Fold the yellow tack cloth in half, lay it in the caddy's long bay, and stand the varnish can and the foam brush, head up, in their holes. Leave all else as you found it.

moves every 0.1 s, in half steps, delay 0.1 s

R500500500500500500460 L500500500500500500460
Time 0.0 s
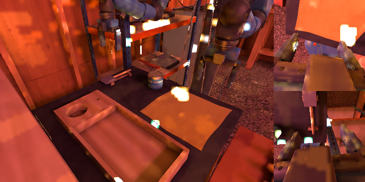C534 R470564440500600500421500561094e530529487 L572577370500600500421500561094e628535426

R503500497500498500460 L501498502500502500460
R509500495500494503460 L503498503498506501460
R520502489498488504460 L504496505495512504460
R532506482497480505464 L506494508494518505467
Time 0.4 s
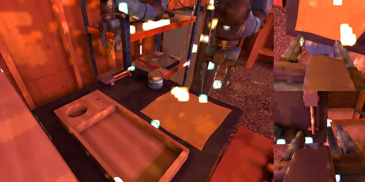C534 R473564438499600499418499558061e532530487 L573576371499600498424500565059e629536427

R540506476496474508500 L508494509491524505500
R546506474496470511500 L509492511489530506500
R550508473496468511500 L512492511489532506500
R550506473496466511500 L510490510490532503500
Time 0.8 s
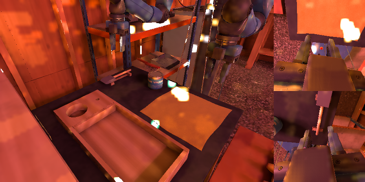C534 R484566432491599495407493535040e540534489 L575574374493599491442503582040e634538432

R551504474496466511500 L509490511490532503500
R551502474496466511500 L509490511490532503500
R551502477498468510500 L509488511488532502500
R552500479498468510500 L509488511488532502500
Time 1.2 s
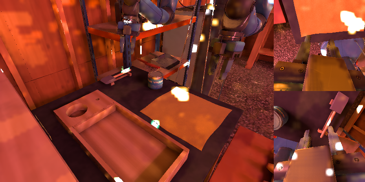C534 R494567427485598490402487513040e548537492 L577572376489598486461509592040e638540436

R551500480498466510500 L508488509488532502500
R551500480498466510500 L508488509489532499500
R552498481499466508500 L509488511489532499500
R550496483499466508500 L508488509489532499500
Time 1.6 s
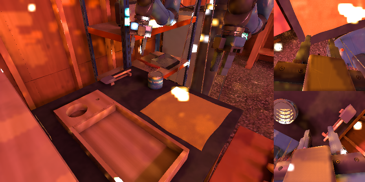C534 R507566422481597484404478484040e554538496 L579569378484597480488518598040e642541441

R552498484499466508500 L506490508488532497500
R552498484499466508500 L506490508489532496500
R550496486499466508500 L506490508489532496500
R549496484500468510500 L505490506489532496500
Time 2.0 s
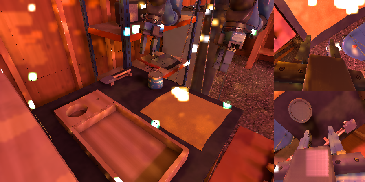C534 R518566419479595478413471460040e559540499 L580567380481595476513527595040e645541444

R550496486502468509500 L505490506489532493500
R550496486502466509500 L505492506489532493500
R551498487502466509500 L504492505489532493500
R550498488503466507500 L503494503489530493500
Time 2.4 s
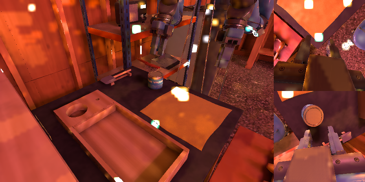C534 R528565416478594475426467441040e562540502 L581565381480594473535533588040e647541446

R545496489503468507500 L501496504492528493500
R540496489502472506500 L501496504494526492500
R531498491501480504500 L501496502495520494500
R521500494501486504500 L501498502496514495500
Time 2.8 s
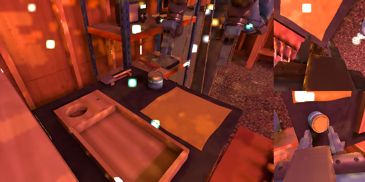C534 R537564414479594472442465427040e563540502 L581564381479594472553535577040e648541446

R510500497
R504500499500498500500 L500500500
hold
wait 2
B502502499
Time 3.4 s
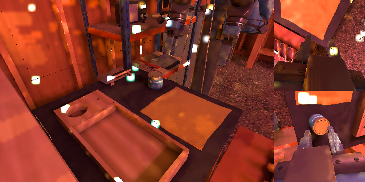C534 R538565413479593471444464425040e564540502 L581565381480594472555535576040e648541446

B508507495
B516514490
B523521487
B528526484
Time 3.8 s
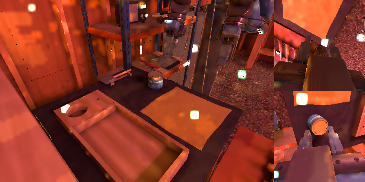C534 R537564410478593471443464426040e564540496 L579564377479594472557535574040e647541437

B533529481
B535530479
B535530479
B532528480
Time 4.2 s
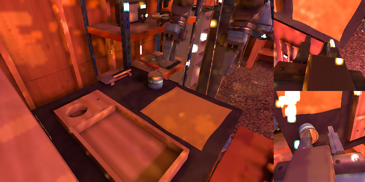C534 R533565394477594473439465430040e565540479 L573565359477594474561535571040e644541416

B529526482
B523521486
B517515490
B509508494
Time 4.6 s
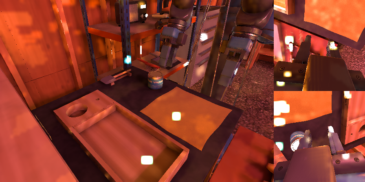C534 R528565381475594475435465433040e565540467 L566565344476594475565534568040e642541400

hold
hold
hold
hold
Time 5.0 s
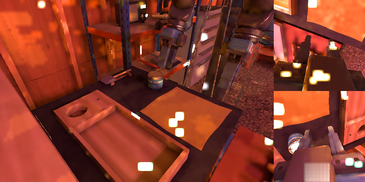C534 R528565382475593475435464433040e565540467 L566564345476594475565535567040e641541399

hold
hold
hold
hold
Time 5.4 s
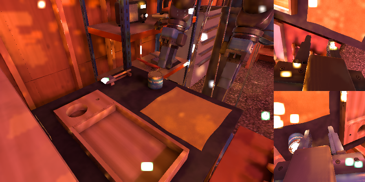C534 R528565381475594475435465433040e565540467 L566565344476594475565535567040e641541399

hold
R500502500 L500502500
R500516500e500516500 L500516500e500516500
R500534500e500534500 L500534500e500534500
